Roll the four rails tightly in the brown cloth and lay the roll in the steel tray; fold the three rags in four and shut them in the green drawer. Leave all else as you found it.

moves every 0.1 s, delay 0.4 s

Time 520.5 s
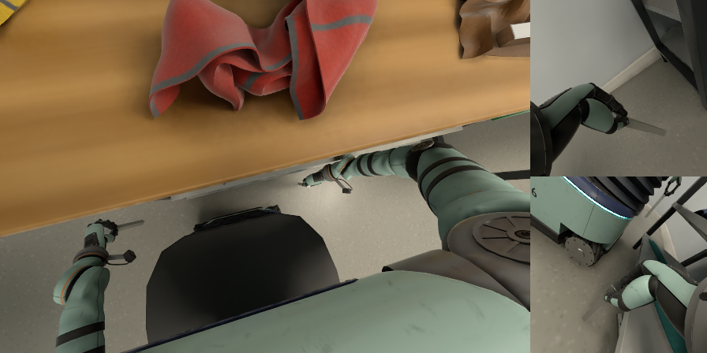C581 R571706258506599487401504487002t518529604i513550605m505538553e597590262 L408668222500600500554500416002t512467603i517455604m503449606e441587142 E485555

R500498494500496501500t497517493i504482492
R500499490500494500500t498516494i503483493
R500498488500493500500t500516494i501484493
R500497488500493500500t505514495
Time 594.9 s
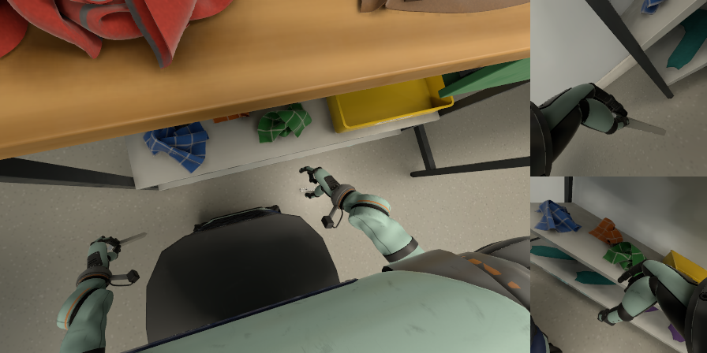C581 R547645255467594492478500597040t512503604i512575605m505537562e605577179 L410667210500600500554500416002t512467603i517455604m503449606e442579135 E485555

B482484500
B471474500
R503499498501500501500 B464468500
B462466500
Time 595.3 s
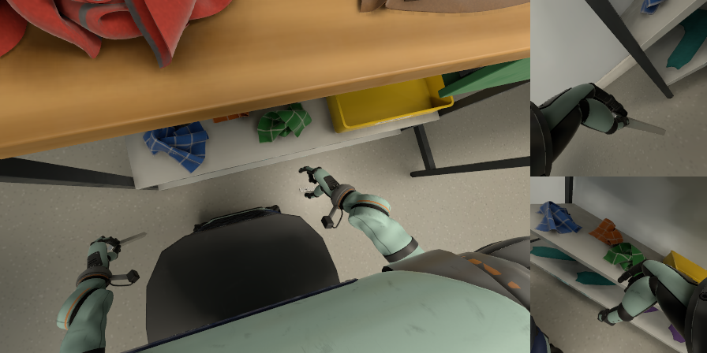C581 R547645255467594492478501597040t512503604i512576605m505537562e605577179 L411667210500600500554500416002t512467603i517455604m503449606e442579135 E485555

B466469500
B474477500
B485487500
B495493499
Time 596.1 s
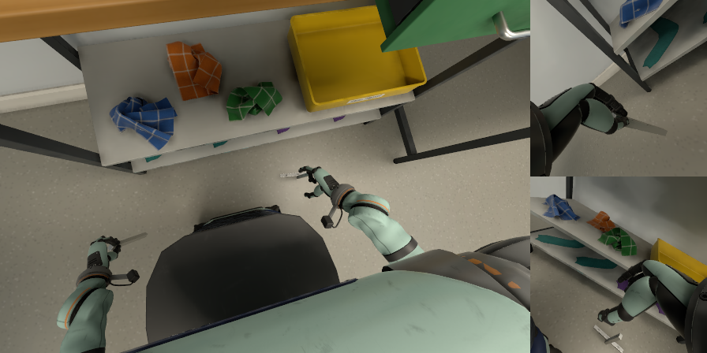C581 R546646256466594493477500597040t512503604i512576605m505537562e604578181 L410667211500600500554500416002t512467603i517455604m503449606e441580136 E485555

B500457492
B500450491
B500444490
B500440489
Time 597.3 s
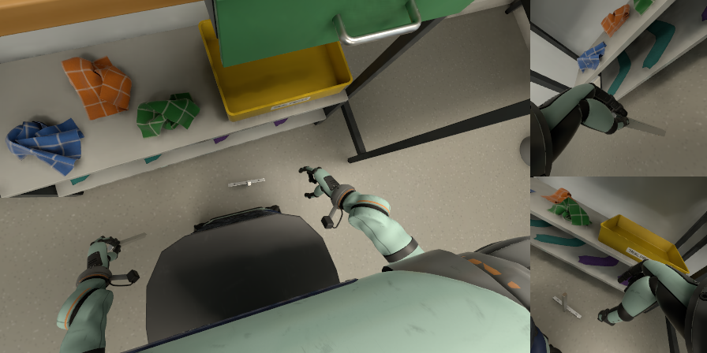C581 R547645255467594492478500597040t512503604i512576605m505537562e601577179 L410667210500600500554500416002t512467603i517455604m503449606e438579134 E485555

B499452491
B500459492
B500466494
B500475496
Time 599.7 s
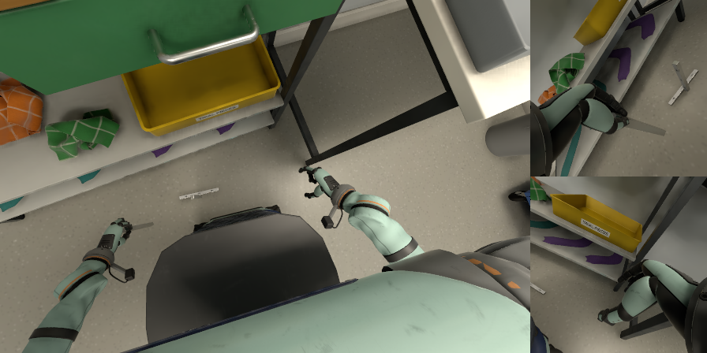C581 R547645255467594492478500597040t512503604i512576605m505537562e605577179 L414678220500600500498500400002t512467603i517455604m503449606e407580148 E485555

L504507509500516499500
L505508509500516500500
L506508510500516500500
L506508510499516500500
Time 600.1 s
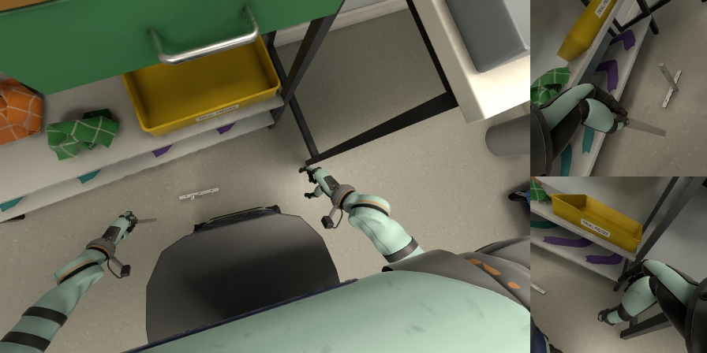C581 R547645255467594492478500597040t512503604i512576605m505537562e605577179 L415682224500600500478500403002t512467603i517455604m503449606e399581156 E485555

L506508509499516500500
L506507509500517500500
L507507510500517500500
L507508510500516500500
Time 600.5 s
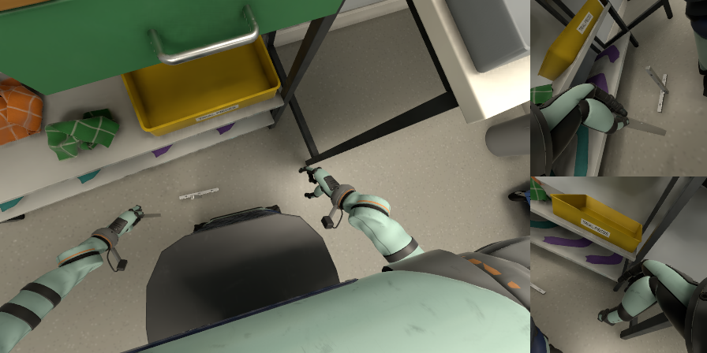C581 R547645255467594492478500597040t512503604i512576605m505537562e605577179 L417687228500600501455500411002t512467603i517455604m503449606e390582170 E485555

L506508510499516499500
L507507510499516499500
L507507510500516500500
L507508510500516500500
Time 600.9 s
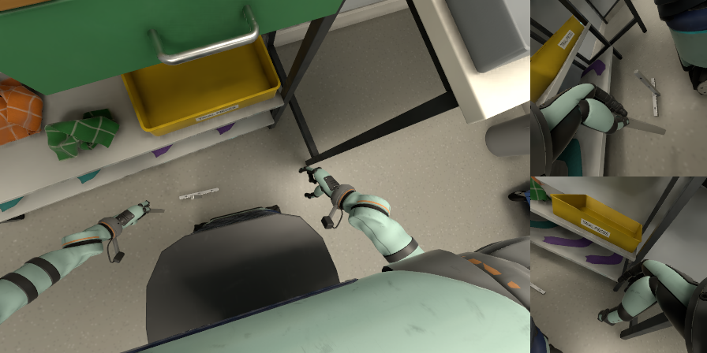C581 R547645255467594492478500597040t512503604i512576605m505537562e605577179 L420691233500600501434500425002t512467603i517455604m503449606e385583186 E485555

L506508510499516500500
L506507509499516500500
L508505508500513500500
L510503507500510500500
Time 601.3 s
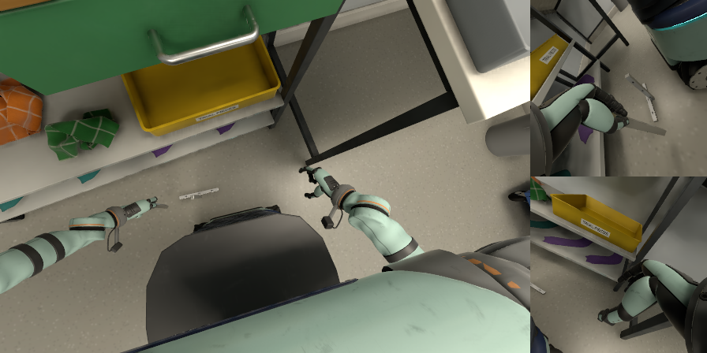C581 R547645255467594492478500597040t512503604i512576605m505537562e605577179 L422696237500600501417501444002t512467603i517455604m503449606e385585201 E485555

L510503506500508501500
L510503505500508501500
L511503505500508500500
L510502506500508500500
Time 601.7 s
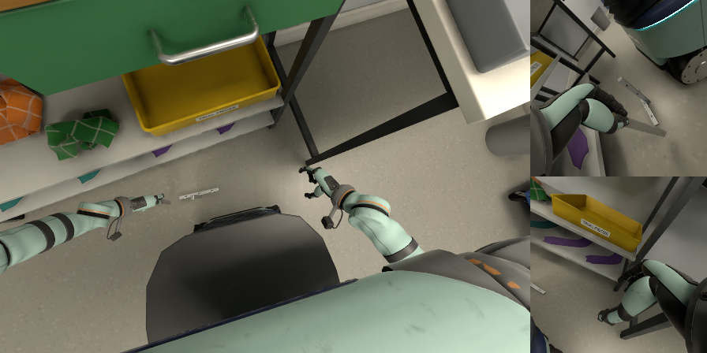C581 R547645255467594492478500597040t512503604i512576605m505537562e605577179 L425700241501600500407501463002t512467603i517455604m503449606e389587213 E485555

L511502506500508500500
L510503506500508500500
L510503506500508500500
L511503505500509501500
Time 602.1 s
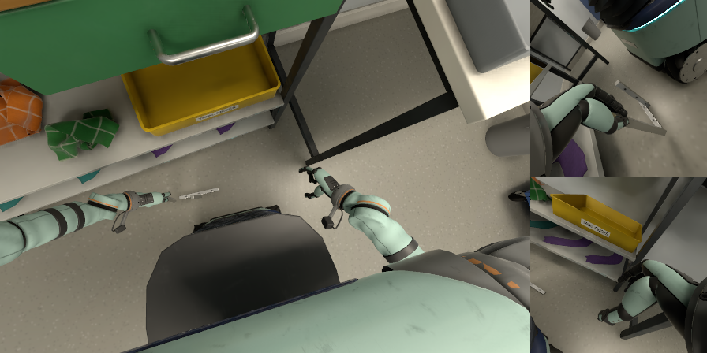C581 R547645255467594492478500597040t512503604i512576605m505537562e605577179 L430702243500600500403500474002t512467603i517455604m503449606e393589220 E485555

L511502506500509501500
L509503506500508500500
L510503506500508500500
L510503505500508500500
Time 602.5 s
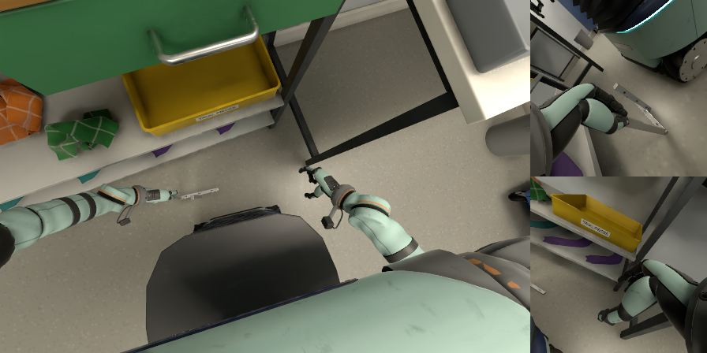C581 R547645255467594492478500597040t512503604i512576605m505537562e605577179 L435705246500600500401500489002t512467603i517455604m503449606e400592227 E485555

L510503506500508500500
L509503504499507501500t498491496m501509496
L505503502500505501500
hold
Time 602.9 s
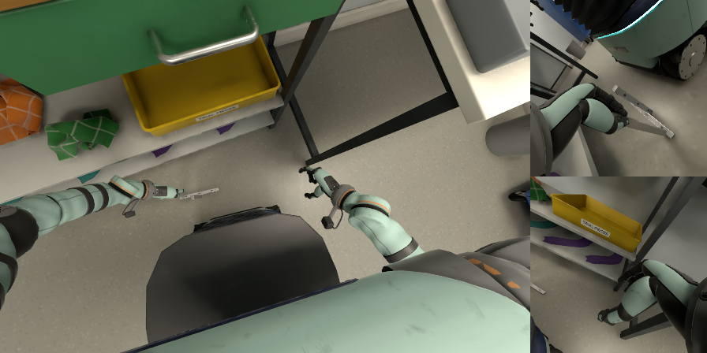C581 R547645255467594492478500597040t512503604i512576605m505537562e605577179 L439707249500600500400500500002t512467603i517455604m503449606e405593231 E485555

hold
hold
hold
hold
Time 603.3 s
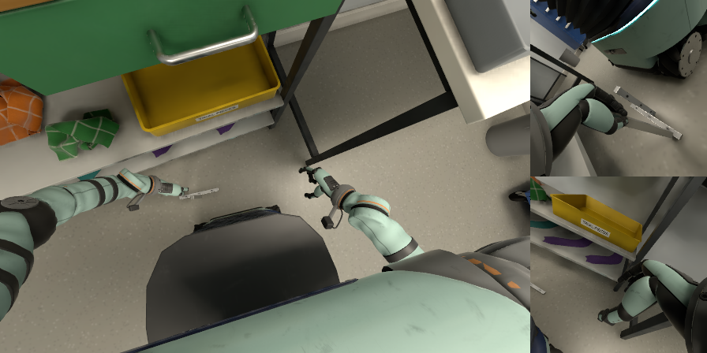C581 R547646255467594492478500597040t512503604i512576605m505537562e605577179 L442708251500600500400500509001t512465602i517455604m503448606e410595234 E485555

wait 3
L497500498
L495500498t499493498
L495500498
L495500497
L494499497
L494499497
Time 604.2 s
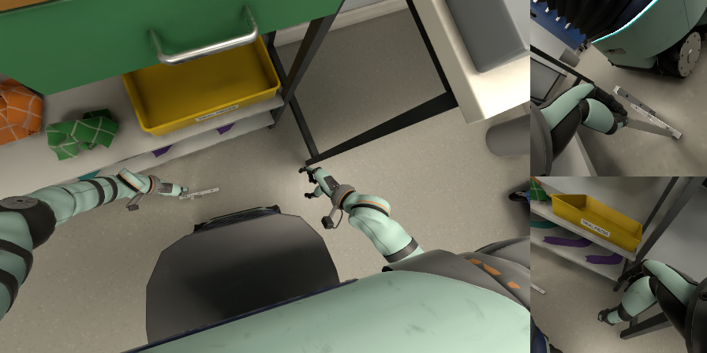C581 R547645255467594492478500597040t512503604i512576605m505537562e605577179 L441707251500600500400500509001t512466602i517455604m503448606e410595234 E485555

L495500498
L495499498
L496498498
L498496498
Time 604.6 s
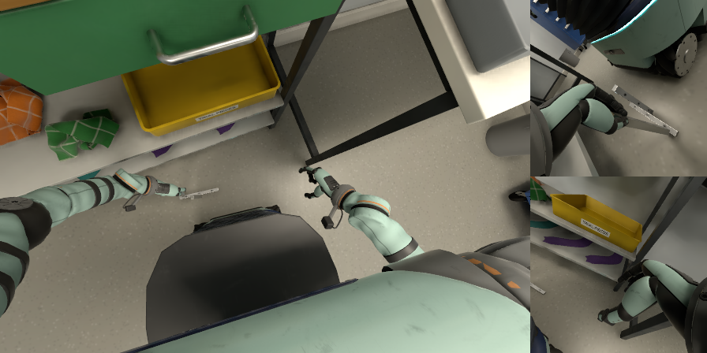C581 R547645255467594492478500597040t512503604i512576605m505537562e605577179 L439707250500600501400500509002t512466603i517455604m503448606e409594234 E485555

L498495499
L499495500
L501495501
L502497502
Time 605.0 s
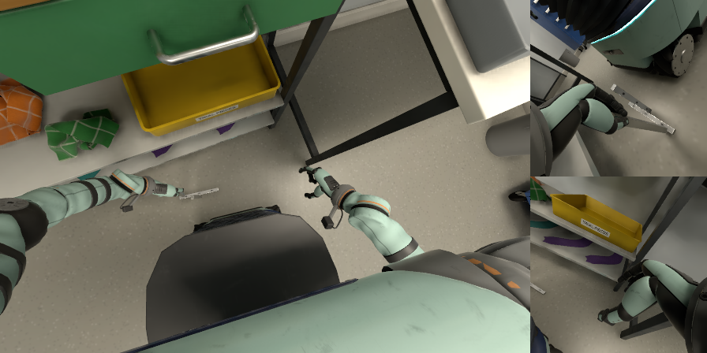C581 R547645255467594492478500597040t512503604i512576605m505537562e605577179 L437707250500600500400500509002t512467603i517455604m504448606e408594233 E485555

L502498503
L502498503
L502497503
L502497503
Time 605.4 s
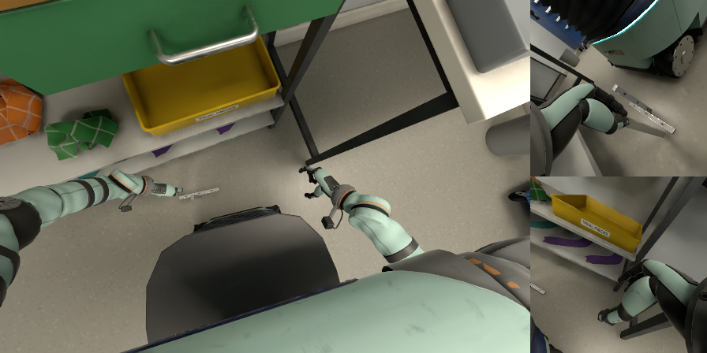C581 R547645255467594492478500597040t512503604i512576605m505537562e605577179 L437706250500600500400500509003t512467603i517455604m504449606e407593234 E485555

L502498503
L501498504
L502498504
L502498503
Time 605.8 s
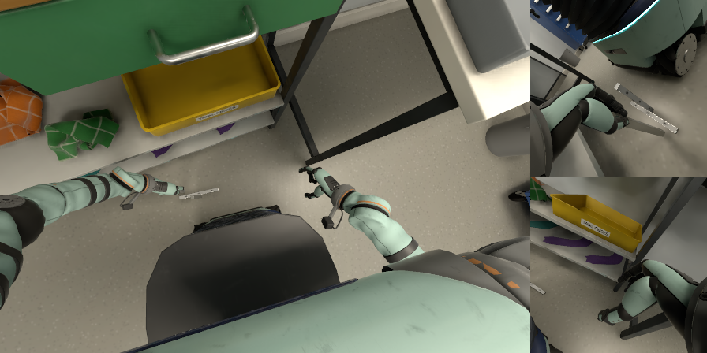C581 R547645255467594492478500597040t512503604i512576605m505537562e605577179 L438706251500600500400500509003t512467603i517455604m504449606e407593235 E485555

L502497503t500490496m500510495
L502497503
L502499501
L503500500
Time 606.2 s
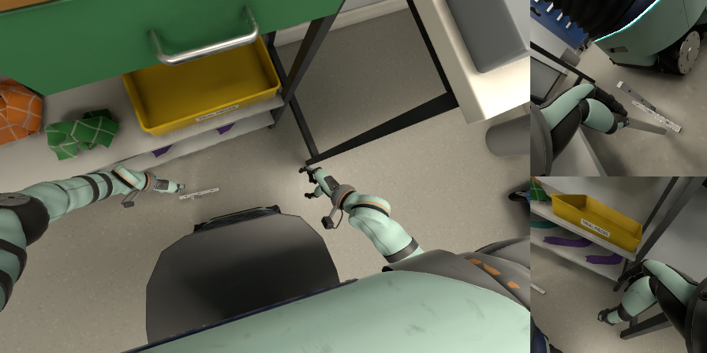C581 R547645255467594492478500597040t512503604i512576605m505537562e605577179 L439706253500600500400500509003t512467603i517455604m504449606e409593236 E485555

L503500500
L503499500
L503499500
L503500501
